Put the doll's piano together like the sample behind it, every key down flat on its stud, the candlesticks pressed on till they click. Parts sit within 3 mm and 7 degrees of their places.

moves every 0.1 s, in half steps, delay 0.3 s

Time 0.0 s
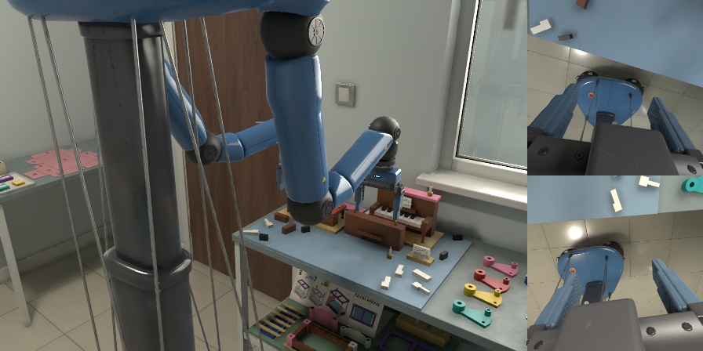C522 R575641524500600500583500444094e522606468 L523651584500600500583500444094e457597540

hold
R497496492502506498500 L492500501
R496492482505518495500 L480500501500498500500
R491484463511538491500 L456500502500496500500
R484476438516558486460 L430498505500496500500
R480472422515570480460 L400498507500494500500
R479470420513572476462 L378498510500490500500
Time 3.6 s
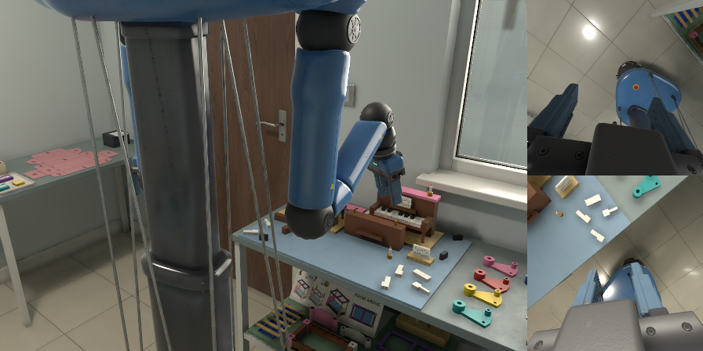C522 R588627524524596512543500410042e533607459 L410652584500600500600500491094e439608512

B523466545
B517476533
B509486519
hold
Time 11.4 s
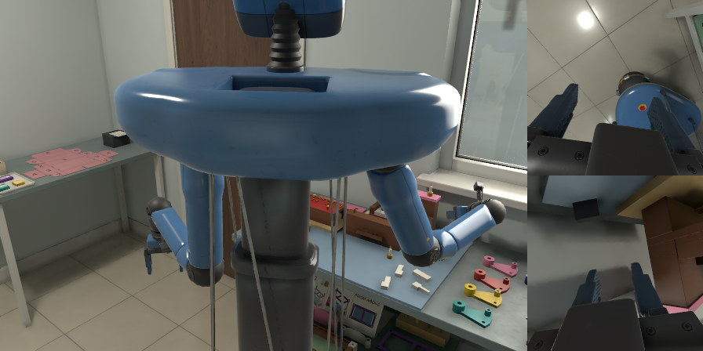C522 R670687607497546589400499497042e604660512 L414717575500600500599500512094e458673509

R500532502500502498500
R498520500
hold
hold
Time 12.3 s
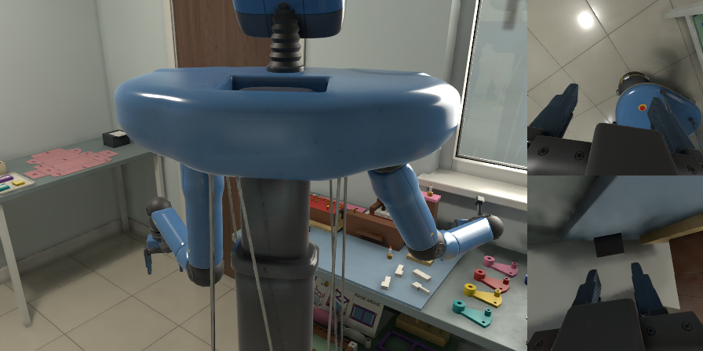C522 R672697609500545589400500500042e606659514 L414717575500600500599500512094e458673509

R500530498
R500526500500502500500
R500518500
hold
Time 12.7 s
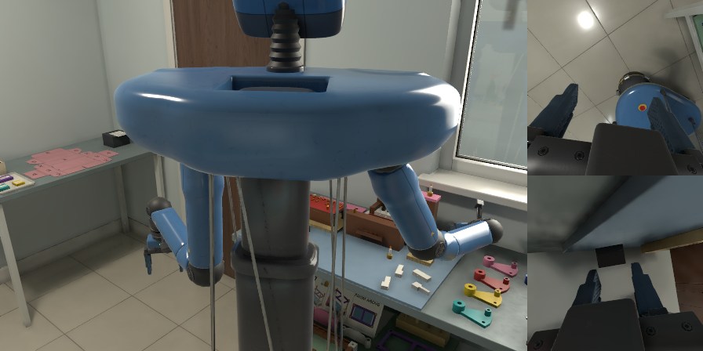C522 R672702608500545589400500500042e607658514 L414717575500600500599500512094e458673509

hold
R500500500500500500482
hold
hold
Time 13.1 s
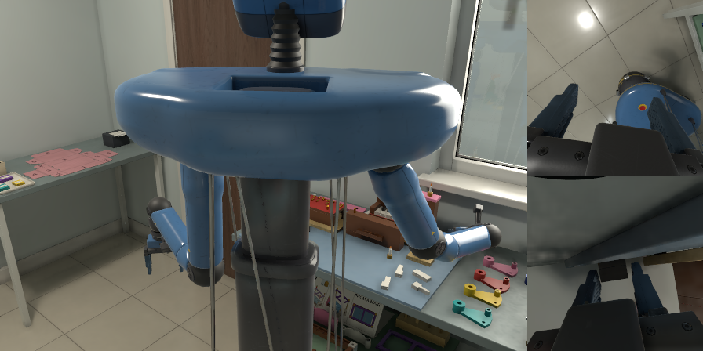C522 R672704608501545589400500501042e607658514 L414717575500600500599500512094e458673509

hold
hold
hold
R500500500500500500493
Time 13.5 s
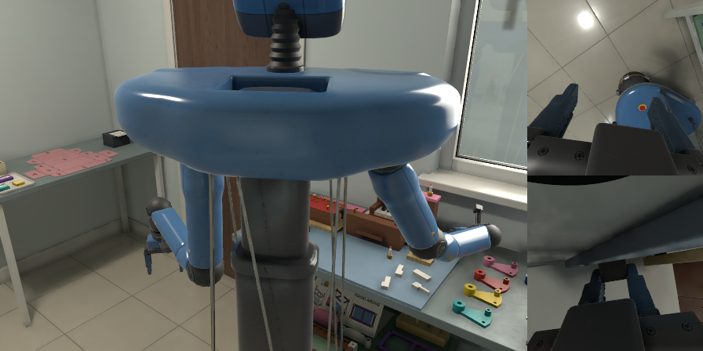C522 R672705609501545589400500501031e607658514 L414717575500600500599500512094e458673509

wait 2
R491482493500498500500
R482462486500494500500
R467436476500490500500
R449414468500486500500
R428406457500482500500
R411410449500476500500
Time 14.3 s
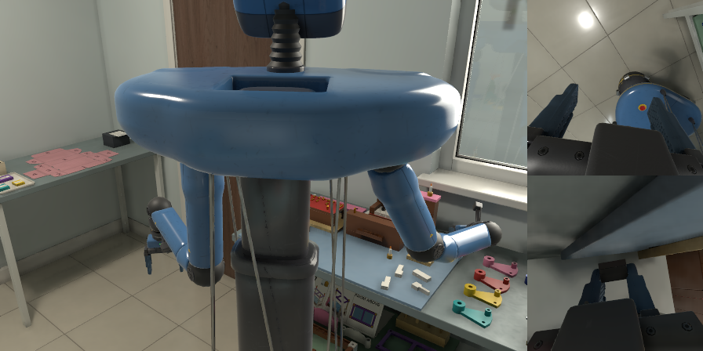C522 R670699607498545589400500498031e603661511 L414717575500600500599500512094e458673509

R392434446500472502500
R378460445502468502500
R367482453502466502500
R362494464500466500500
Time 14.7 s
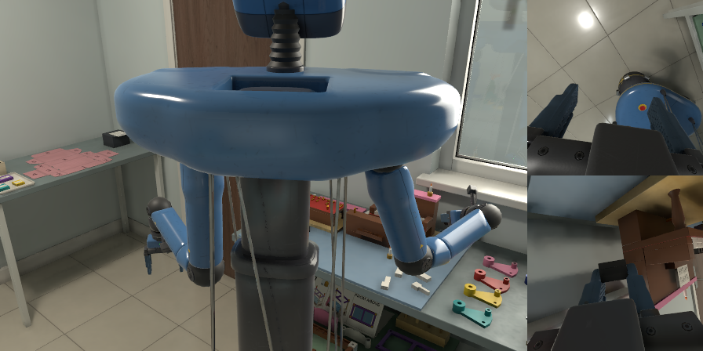C522 R649679595483546587402500481031e592667504 L414717574500600500599500512094e458673509

R360498476500466500500
R359500486500466502500
R361500498500468502500
R360500510500468502500
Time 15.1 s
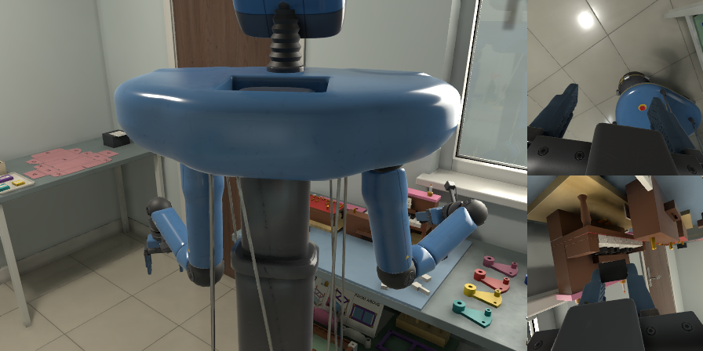C522 R624676588466546582408501461031e578671497 L414717574500600500599500512094e458673509

R362502524500466502500
R367506534500466500500
R375518543502468500500
R383532550502472502500
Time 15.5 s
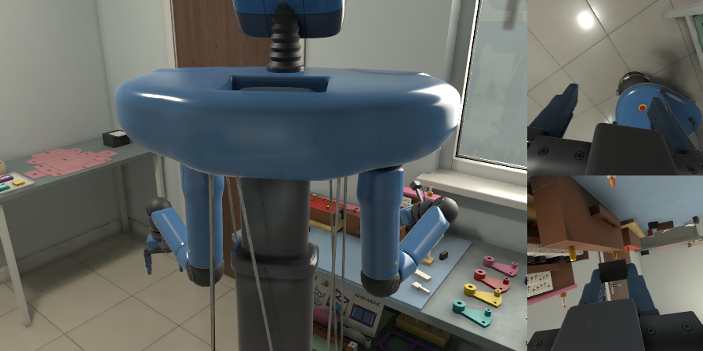C522 R593676589447546571420500440031e570673493 L414717574500600500599500512094e458673509

R401544547500474502500
R421552543500478500500
R442556534500484500500
R459556526500490500500
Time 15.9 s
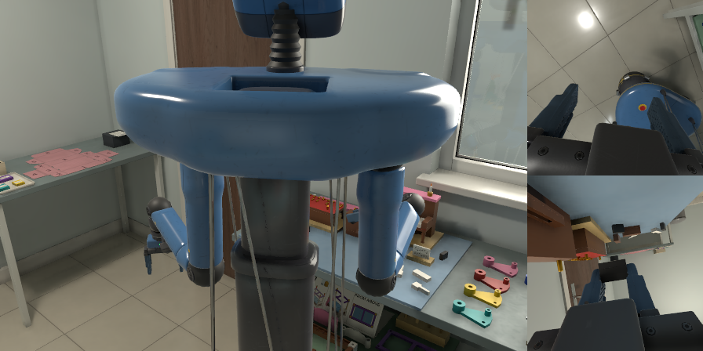C522 R567681598432545558435500424031e570672497 L414717575500600500599500512094e458673509

R476556515500494500500
R489552508
R498540502
R500524500
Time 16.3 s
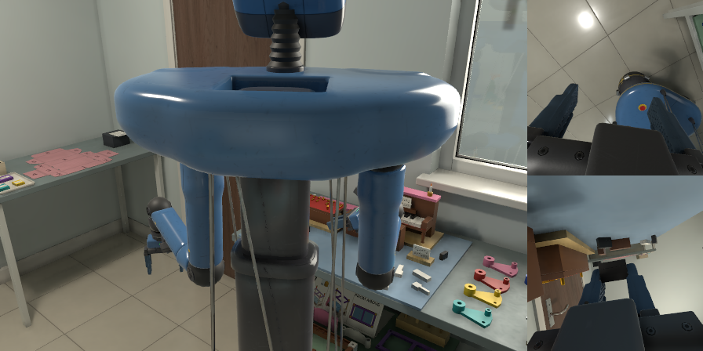C522 R556693605426545550444500417031e570672502 L414717575500600500599500512094e458673509

R500512500
hold
R500502500
hold
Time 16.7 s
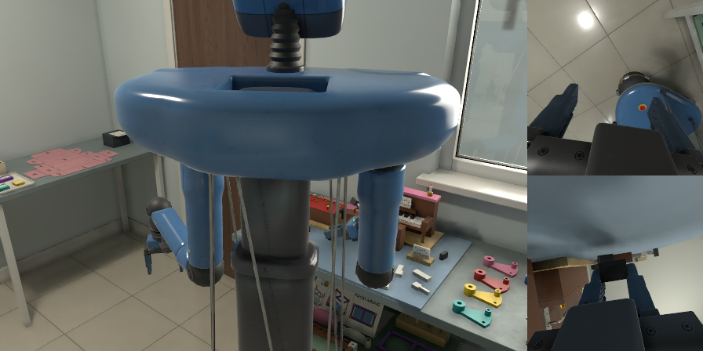C522 R555701605426545549445500417031e570672502 L414717575500600500599500512094e458673509

hold
hold
R502502498
R502506498
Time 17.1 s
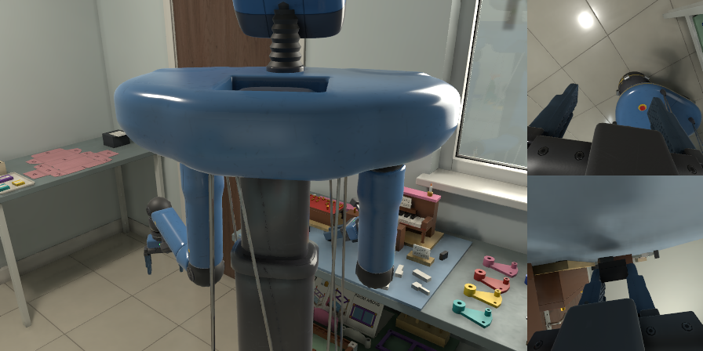C522 R555701605426546549445500417031e570672502 L414717575500600500599500512094e458673509

R500512500
R500514500
R500512500
R500510500
hold
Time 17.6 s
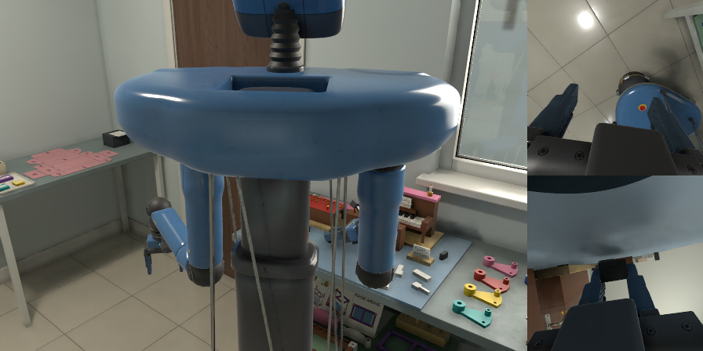C522 R555703605426546549445500417031e570672502 L414717575500600500599500512094e458673509

hold
R500502500500500500511
hold
hold
hold
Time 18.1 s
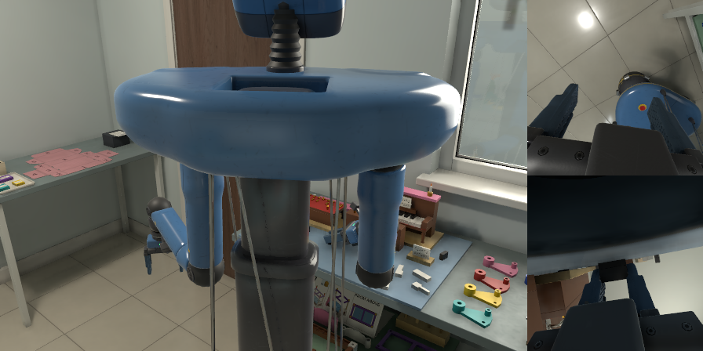C522 R555705605426545549445500417031e570671502 L414717574500600500599500512094e458673509

hold
hold
hold
hold
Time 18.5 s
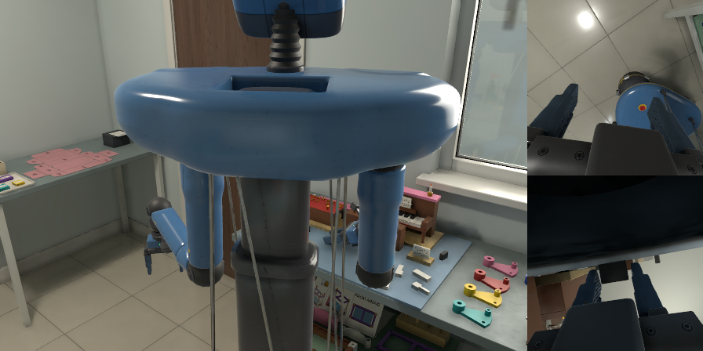C522 R555705605426545549445500417042e570672502 L414717574500600500599500512094e458673509

R502494500 L500496500
R502484500e500484500 L500484500e500484500
R500468500e500466500 L500468500e500466500
R500454500e500458500 L500454500e500456500
R500446498e500458500 L500446498e498458502
R500450498e500460500 L500450500e498458502
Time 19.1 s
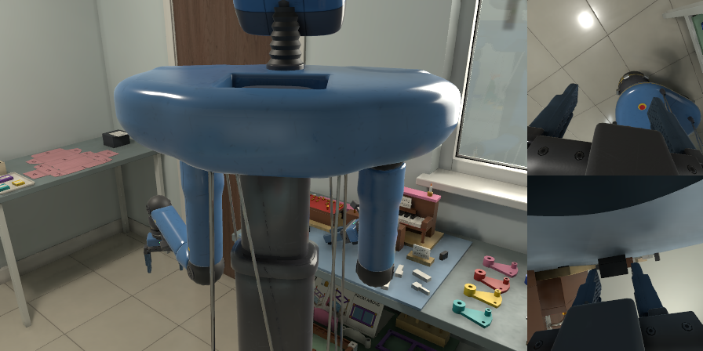C522 R555700605426545549445500417042e570668502 L414712575500600500599500512094e458669509

R500460500e500460500 L500460500e500460500
R500462500e500460500 L500462500e500460500
R500460500e500460500 L500460500e500460500
R500462500e500460500 L500462500e500460500
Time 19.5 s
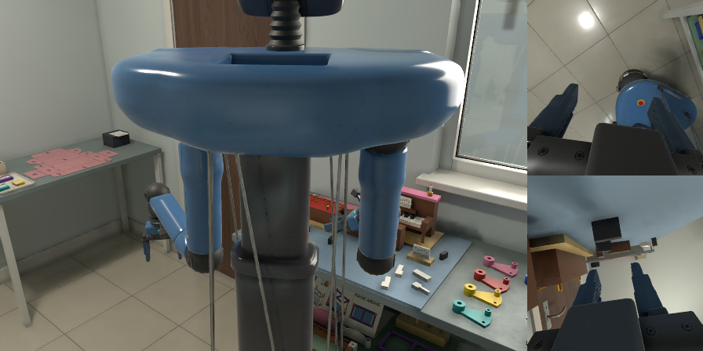C522 R555690605426545549445500417042e570659502 L414703574500600500599500512094e458660509

R500472500e500460502 L500472500e502460498
R500486500e500474500 L500486500e502474498
hold
R500500500
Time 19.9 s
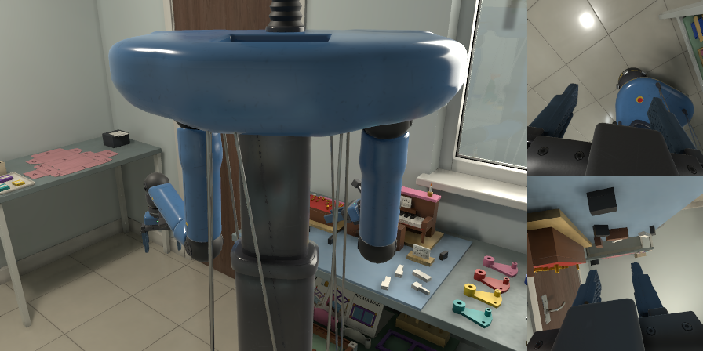C522 R555682605426545549445500417042e570650502 L414695575500600500599500512094e458651509

hold
hold
hold
B503505500
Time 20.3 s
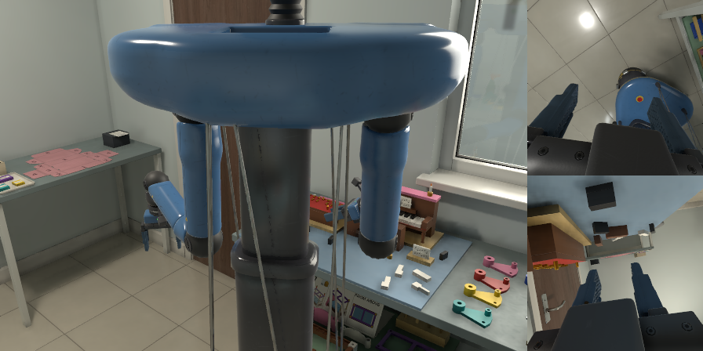C522 R555682605426545549445500417042e570649502 L414695575500600500599500512094e458650509

B508514500
B514526500
B520537500
B525545501
B528550501
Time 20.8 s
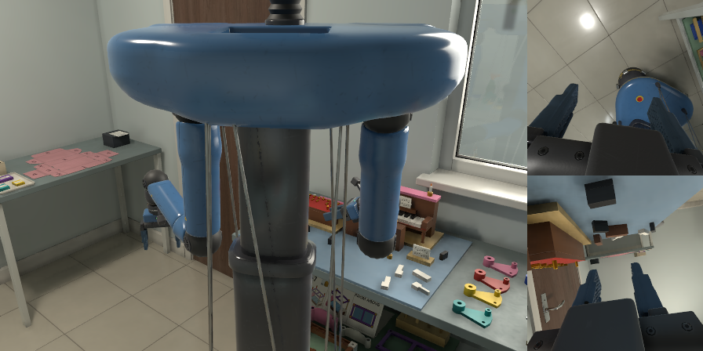C522 R551682609426545550445500417042e565649506 L410694578500600500599500512094e453650513

B529554501
B530555500
B529554501
B527550501
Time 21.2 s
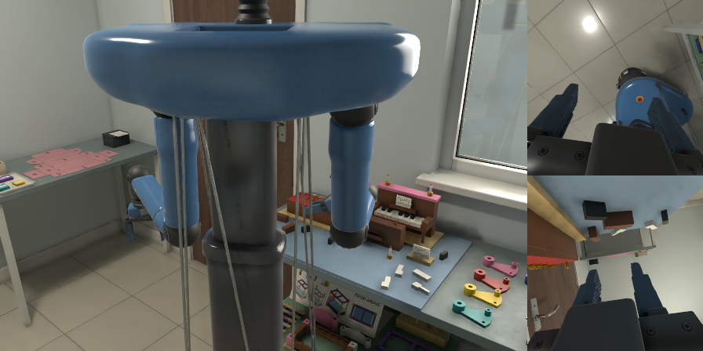C522 R533682623426545549445500417042e546649522 L393695592500600500599500512094e434650529

B524544501
B520536500
B515527500
B509517500
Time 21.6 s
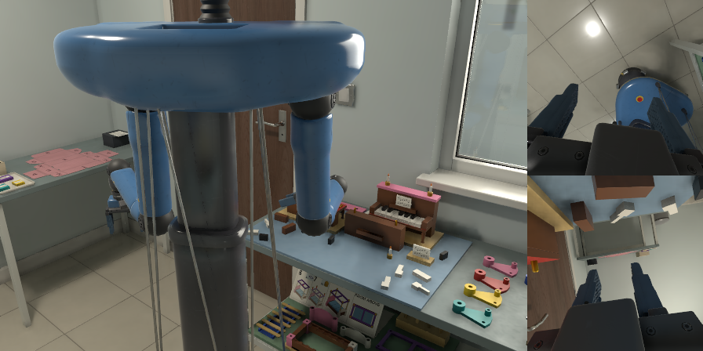C522 R512682640426546549445500416042e526649538 L372695609500600500599500512094e414650545

hold
R503498496
hold
hold
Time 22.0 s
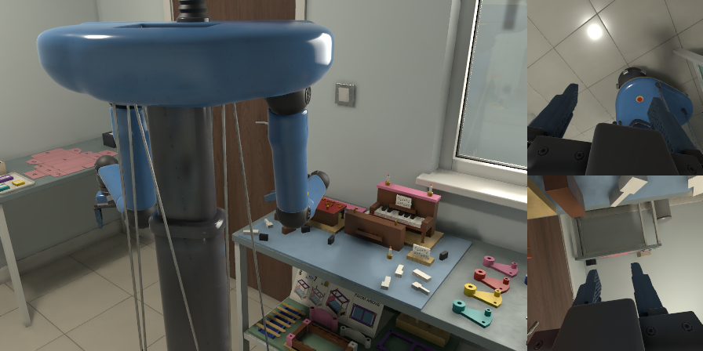C522 R503682648426546549445500416042e519649544 L362695616500600500599500512094e406650551

hold
hold
hold
hold
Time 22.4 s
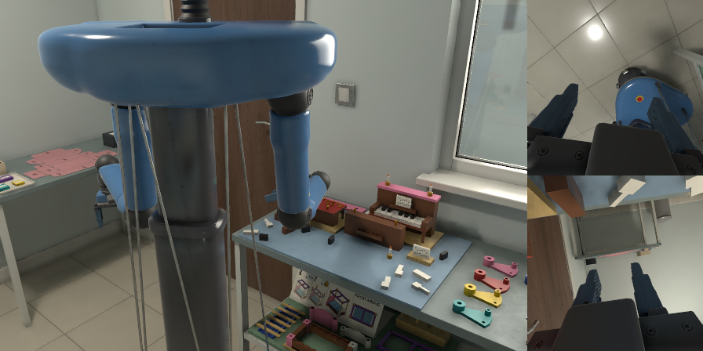C522 R504682647425545549445500416042e519649544 L363694615500600500599500512094e407650550

L502498498
hold
R502500498
R509498491498500498500
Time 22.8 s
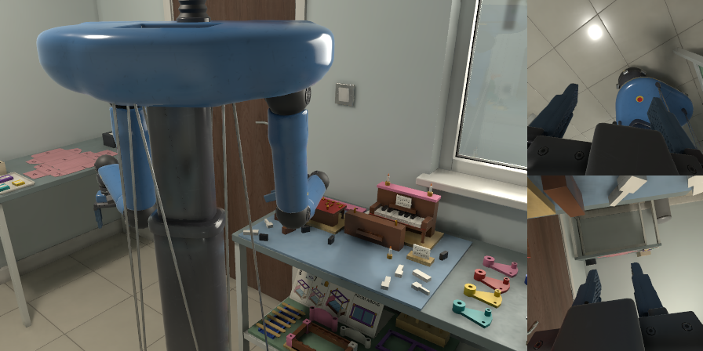C522 R503682647426545549445500416042e519649544 L363695616500600500599500512094e407650550

R522496481495500495500
R541498462492498489500
R561504444490498483522
R581506427487498478500
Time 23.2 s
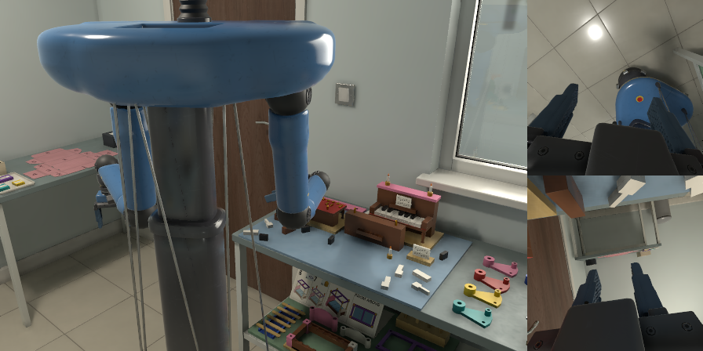C522 R505682646426547548445500417042e519649543 L363695616500600500599500512094e407650550

R595508413484498474500
R607510405482498472500
R610510401482498472500
R612510403486502470500
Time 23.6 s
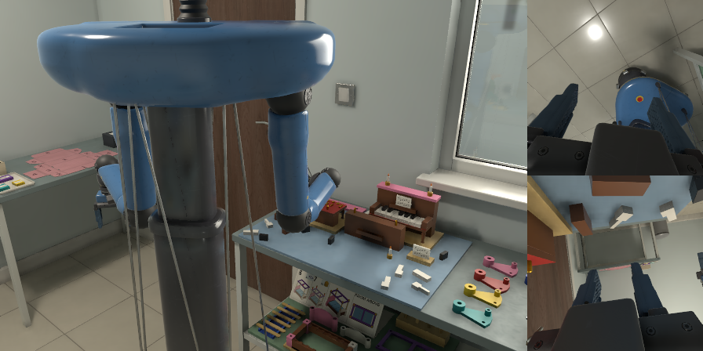C522 R520683632433560543446500416042e519650537 L363695616500600500599500512094e407650550

R612510404489506465500
R612508403493508461500
R616508402492508457500
R616508402488504455500
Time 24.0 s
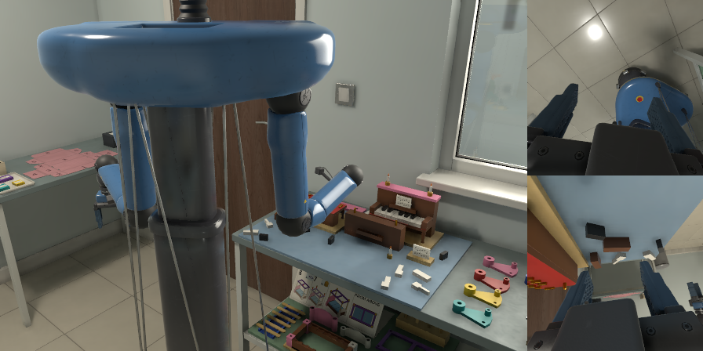C522 R544685611449578536445503417064e517650533 L363695616500600500599500512094e407650550

R616508400484500458500
R616514398477498463500
R616520398472496469500
R610528399467494482500
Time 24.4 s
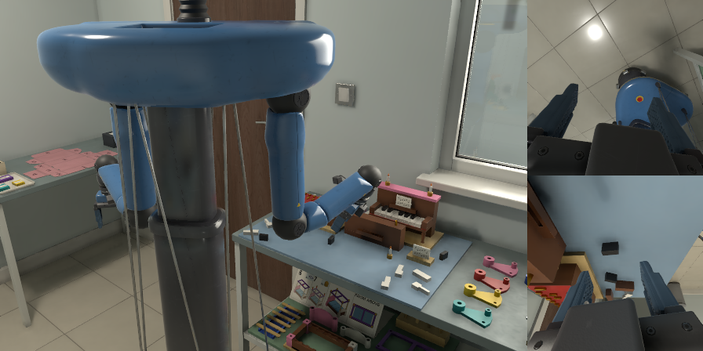C522 R569687589477592532444515418064e515650530 L363695615500600500599500512094e407650550

R602534402468494490500
R588536418475496491500
R572536434483498490500
R549534455489498491500
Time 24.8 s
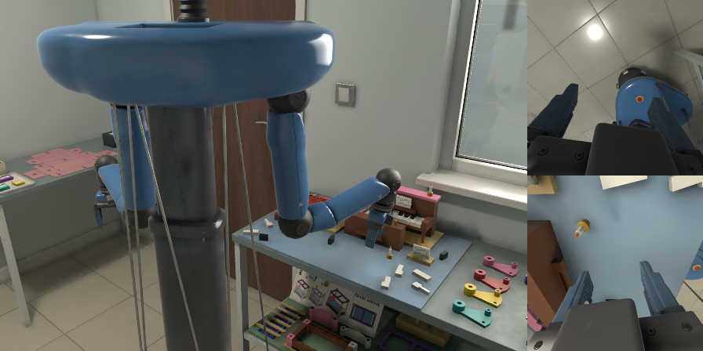C522 R595693564494599510449505414064e524650533 L363695616500600500599500512094e407650550

R531532472493500493500
R517524488497500494500
R506516497
hold
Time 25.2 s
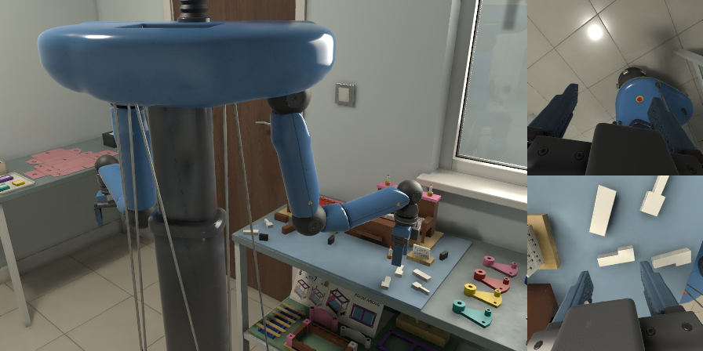C522 R606700554498600501450500413064e530649534 L363695616500600500599500512094e407650550

R500502500
R500500500
hold
hold
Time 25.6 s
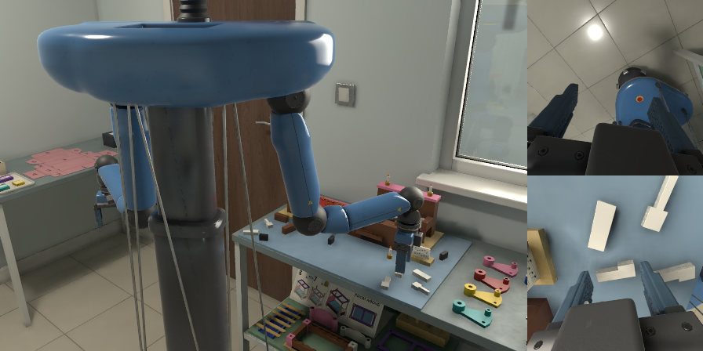C522 R607703553500600500450500413064e530649533 L363695616500600500599500512094e407650550

R500506502
R498512502
R498518502
R500522500
R500520500
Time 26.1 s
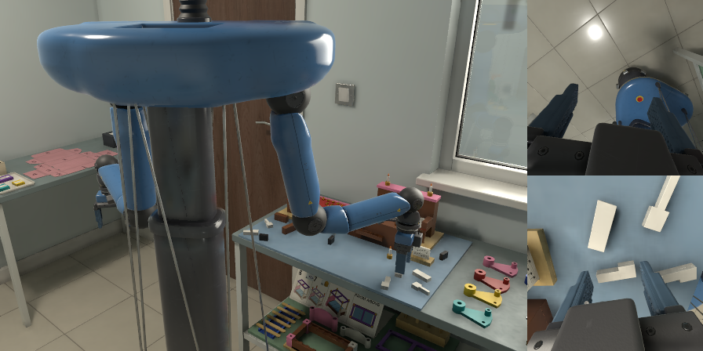C522 R607704553500600500450500413064e529649533 L363695616500600500599500512094e407650550

R500512500
R500506500
hold
hold
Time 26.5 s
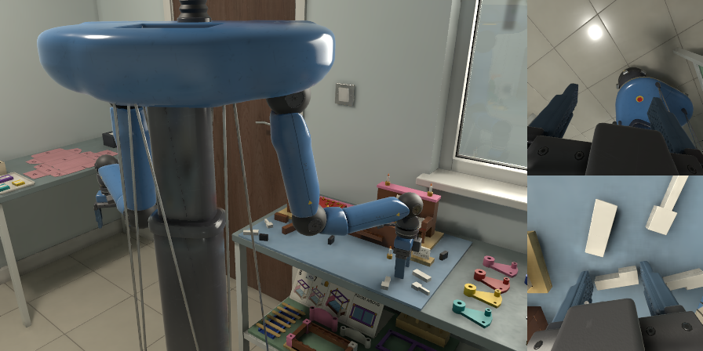C522 R607708553500600500450500413064e529649533 L363695616500600500599500512094e407650550

R500498500500500500484
hold
R500500500
hold
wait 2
